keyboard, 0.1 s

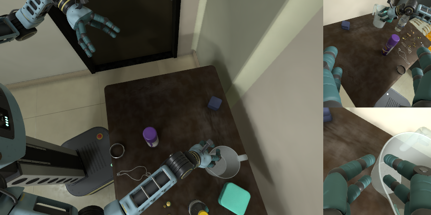R 176 789 105, 63 71 30, 61 -22 -76, 11, tips 19 -10 131, 19 17 131, -19 17 131, -19 -17 131. L -222 530 450, 65 53 -54, -47 -28 -84, 112, tips 19 66 131, 19 -66 131, -19 -66 131, -19 66 131. Camera 922, -3 94 35, 100 3 0

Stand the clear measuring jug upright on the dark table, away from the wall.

R> x3 thumb 0 1 0
